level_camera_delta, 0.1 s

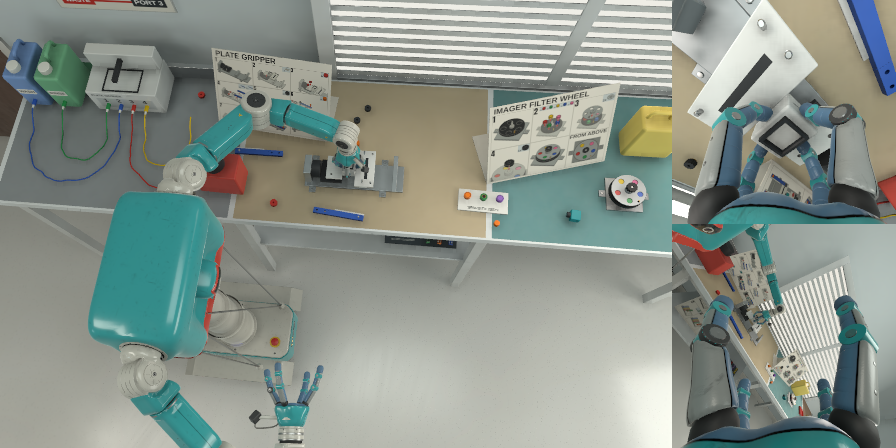R -186 1373 103, 0 7 100, 93 -36 3, 126, tips 0 -73 123, 72 0 123, 0 72 123, -72 0 123. L -58 1721 814, 0 100 0, -10 0 -100, 49, tips 0 31 122, 25 0 122, 0 -32 122, -26 0 122. Base. Camera 1814, -6 94 33, 100 6 0

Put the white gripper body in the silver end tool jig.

R500500500500500500500 L499502500500500500485t500473487i465500479m499537479r536500478 B500500500
